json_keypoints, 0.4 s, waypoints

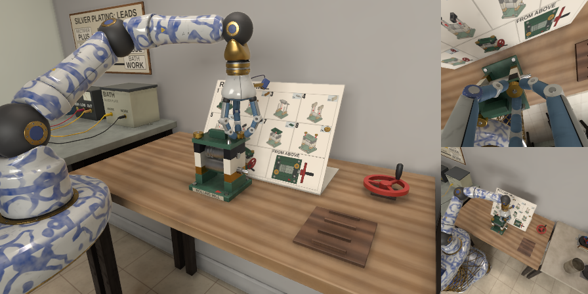R 456 -284 165, 1 0 -100, -78 -63 -1, 25, tips 0 -20 146, 19 7 146, -15 14 147. Base. Camera -169 -658 383, 77 54 -33, 56 -83 -4
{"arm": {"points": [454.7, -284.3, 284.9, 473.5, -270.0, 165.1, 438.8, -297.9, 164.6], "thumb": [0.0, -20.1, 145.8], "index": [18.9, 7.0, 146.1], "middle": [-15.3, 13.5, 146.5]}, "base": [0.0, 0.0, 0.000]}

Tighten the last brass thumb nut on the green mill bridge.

{"arm": {"points": [454.8, -284.3, 285.4, 478.6, -266.1, 165.7, 433.7, -302.0, 165.1], "thumb": [0.0, -26.1, 145.8], "index": [23.6, 12.6, 146.1], "middle": [-22.1, 14.6, 146.1]}}
